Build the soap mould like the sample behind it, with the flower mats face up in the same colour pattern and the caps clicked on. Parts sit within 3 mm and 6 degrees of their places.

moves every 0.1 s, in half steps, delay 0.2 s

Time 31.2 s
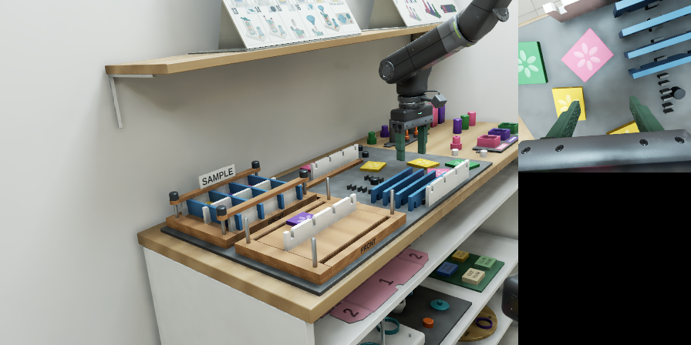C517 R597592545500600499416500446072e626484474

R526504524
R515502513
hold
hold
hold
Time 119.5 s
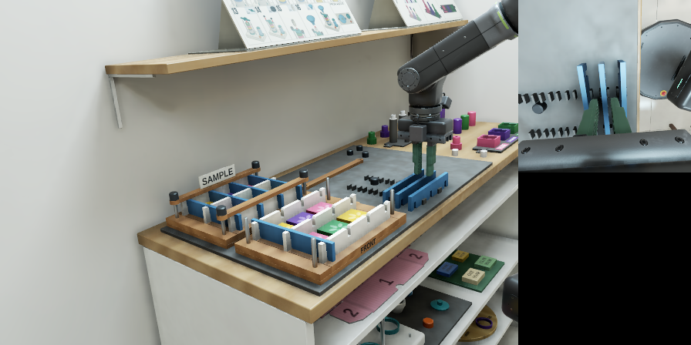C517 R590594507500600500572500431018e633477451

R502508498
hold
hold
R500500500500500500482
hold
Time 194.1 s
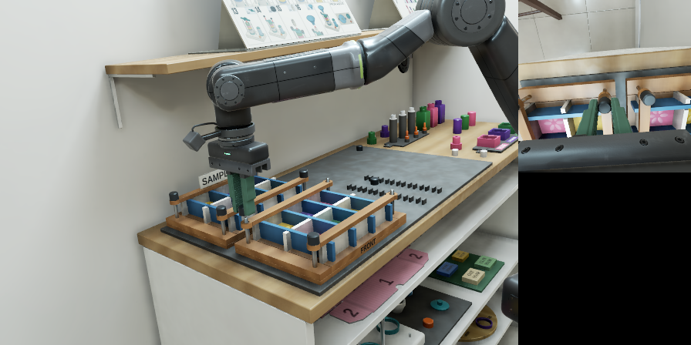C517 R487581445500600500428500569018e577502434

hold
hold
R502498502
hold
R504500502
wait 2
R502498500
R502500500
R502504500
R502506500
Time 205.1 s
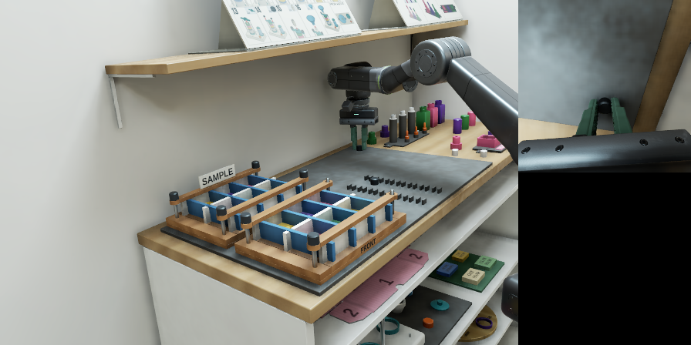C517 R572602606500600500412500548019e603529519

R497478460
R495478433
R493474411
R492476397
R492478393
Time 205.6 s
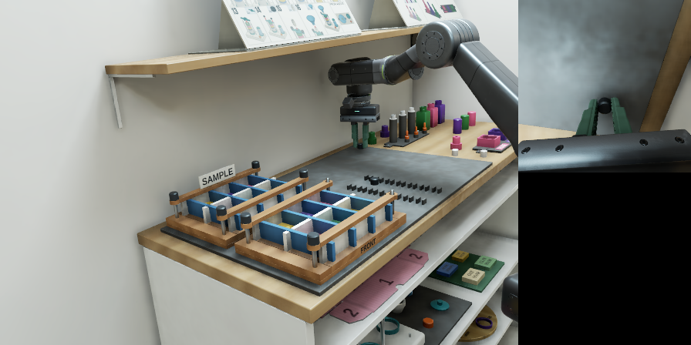C517 R571596592500600500412500548019e604514509

R490480393
R490480395
R492480393
R492482393
R490482393
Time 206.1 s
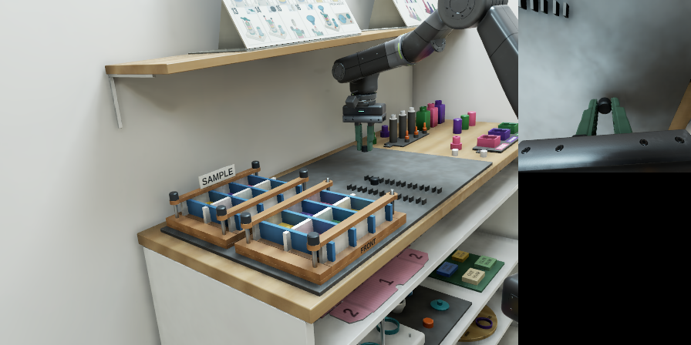C517 R568591563500600500412500548019e609496487

R490484393
R492484393
R492484395
R492484393
R492484393
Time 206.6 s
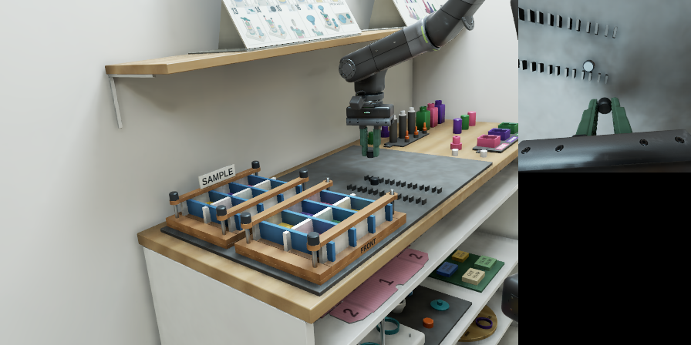C517 R566587533500600500412500548019e615485468

R492484393
R490486393
R490486393
R492486395
R492486395
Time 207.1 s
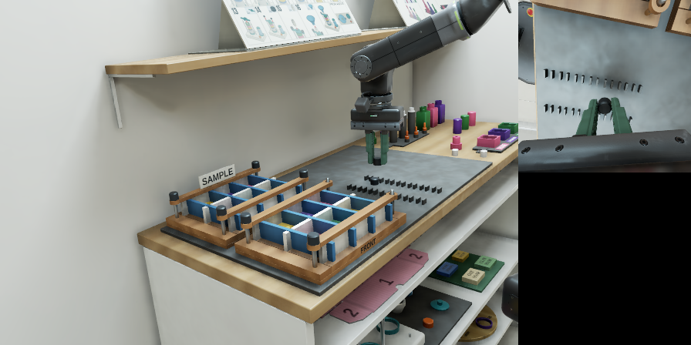C517 R563583504500600501412500548019e624479451

R490488393
R490488395
R492488403
R493490415
R495496435
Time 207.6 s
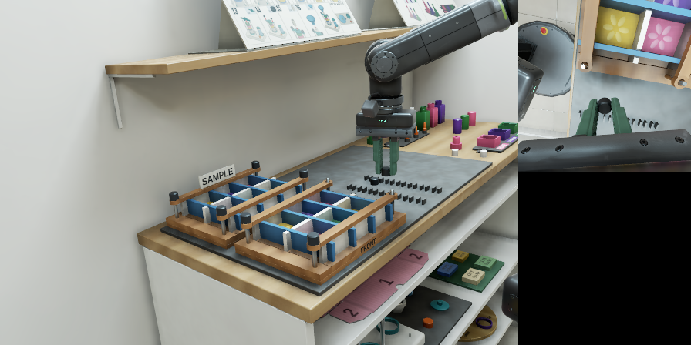C517 R560580475500600501412500548019e634476441

R497500458
R498506478
R500510494
R500508500
hold
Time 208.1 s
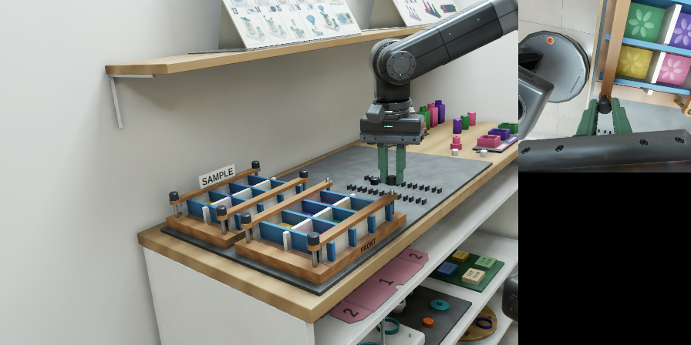C517 R559581464500600500412500548019e636476439

hold
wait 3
R504500502
hold
R502500502
hold
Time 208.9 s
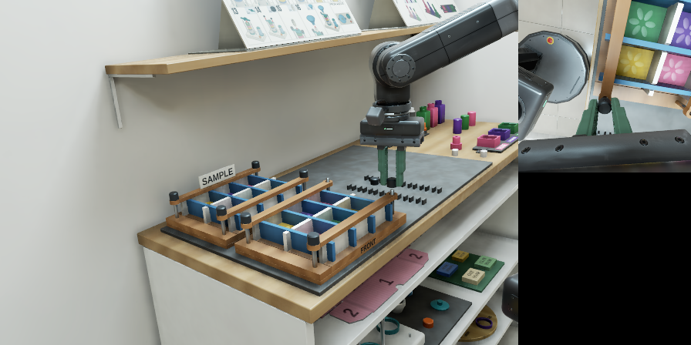C517 R560581464500600500412500548019e635476439

hold
R502502500
R500506500
R500510500
R502510500
R502512500
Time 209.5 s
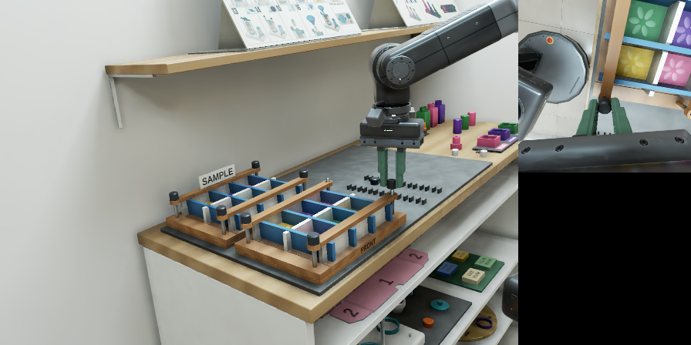C517 R559583464500600500412500548019e634476439

R502514500
hold
hold
R500502500500500500511
hold
hold
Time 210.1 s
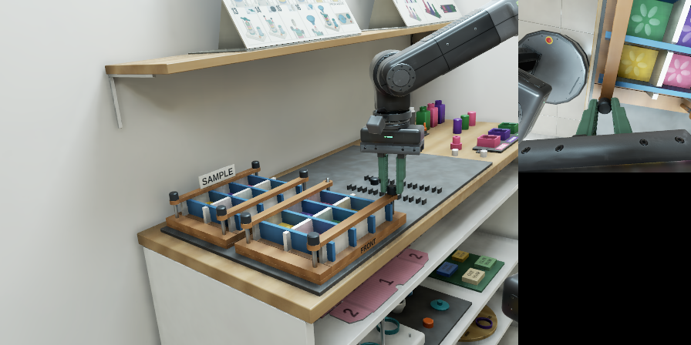C517 R560585464500600500412500548019e633476439

hold
hold
hold
R502496500
R502488500
R502480502
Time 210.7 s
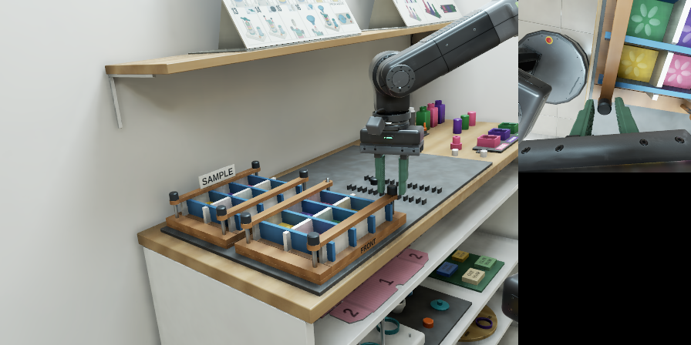C517 R559585464500600500412500548030e633476439

R502480502
R500484500
hold
R502498500
R502500500500500500470
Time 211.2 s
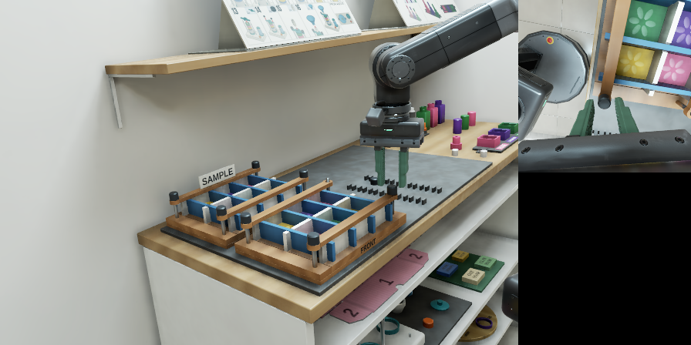C517 R559581464500600500412500548030e635476439

hold
hold
hold
hold
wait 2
R502504502
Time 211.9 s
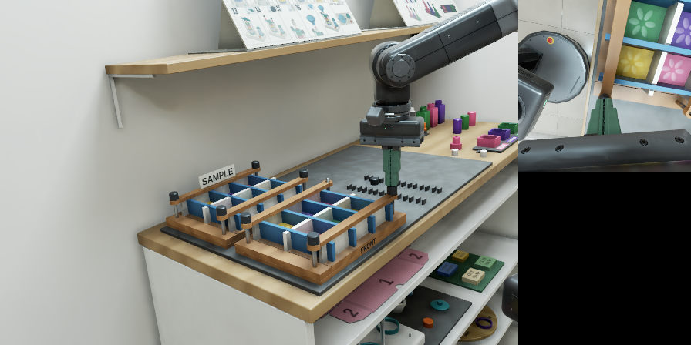C517 R559581464500600500412500548000e635476439

R502510502
R502516500
R502524500
R502528500
R500530500
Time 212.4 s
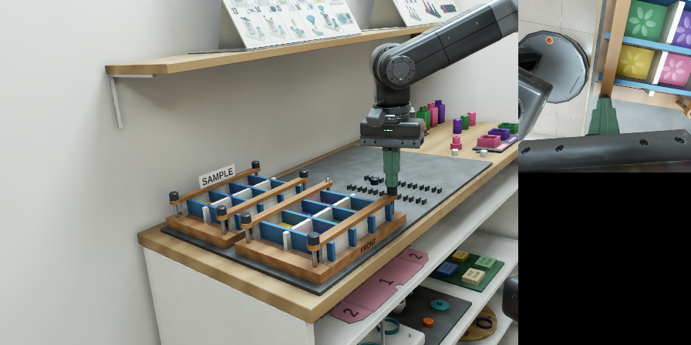C517 R560582465500600500412499548000e634476439

R500532500
hold
hold
R500512500
R502496500
R502488506
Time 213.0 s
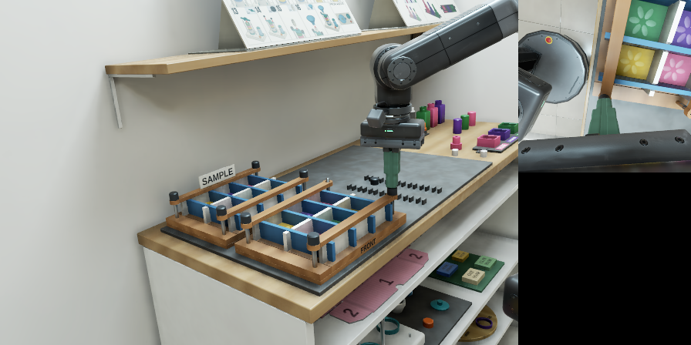C517 R560582465500600500412500548000e634476439

R503484518500502500540
R505484541500506500500
R505486565500508500500
R507496585500510500500
R508508597500512500500
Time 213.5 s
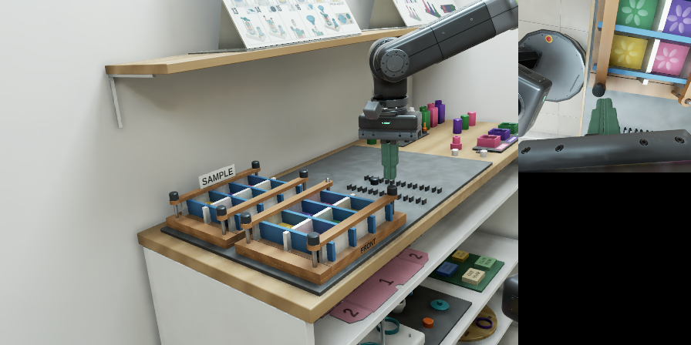C517 R560579473500600500414500551021e634476441

R508518601500514500500
R508524601502514500500
R508530599502512500500
R508532597502512500500
R509534593502512500500
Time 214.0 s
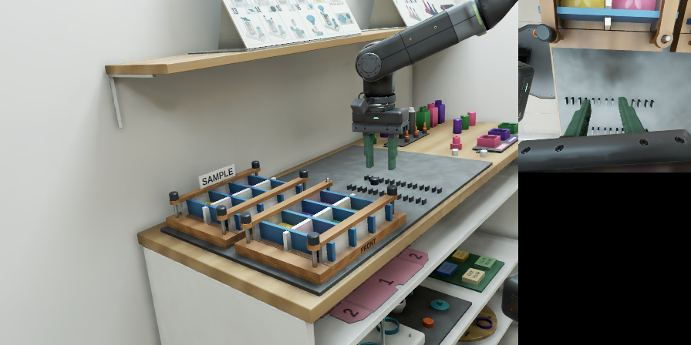C517 R562584500500600499421501562040e624478450

R507532587502510500500
R506526571500508500500
R506518553500506500500
R503512532502504500500
R503506516
